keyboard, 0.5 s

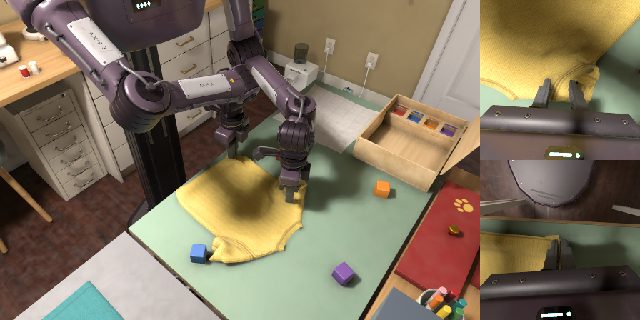R -29 745 750, -1 100 0, 54 1 84, 4. L 132 741 590, 5 100 -2, 25 0 97, 30. Base. Camera 759, -1 72 70, 100 1 0

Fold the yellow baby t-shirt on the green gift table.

R> z2 L> d9 w37
